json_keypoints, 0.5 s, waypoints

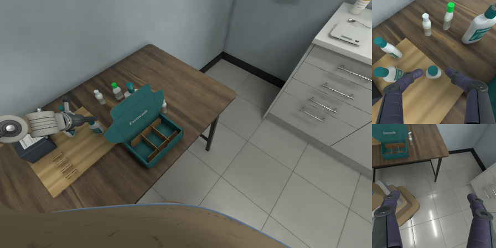R 271 -390 414, 52 44 -73, 69 -72 6, 126, tips 0 -74 146, 0 74 147. L 394 502 139, 59 17 -79, 29 -96 0, 41, tips 0 29 146, 0 -29 146. Base. Head 12 57. Camera 81 14 730, 53 11 -84, 20 -98 0
{"right": {"points": [208.4, -442.5, 501.4, 220.7, -337.2, 409.2, 321.3, -442.8, 417.8], "thumb": [0.0, -74.4, 146.1], "index": [0.0, 73.6, 146.7]}, "left": {"points": [323.3, 481.2, 233.6, 403.0, 472.6, 139.1, 385.4, 531.5, 139.0], "thumb": [0.0, 29.2, 146.1], "index": [0.0, -28.8, 146.4]}, "base": [0.0, 0.0, 0.000], "head": [0.201, 0.999]}

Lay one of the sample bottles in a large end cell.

{"right": {"points": [208.2, -442.4, 501.4, 220.6, -337.1, 409.2, 321.2, -442.7, 418.0]}, "left": {"points": [329.7, 485.7, 197.5, 409.5, 477.0, 103.1, 391.8, 536.3, 103.0], "thumb": [0.0, 29.4, 146.2], "index": [0.0, -29.1, 146.4]}}
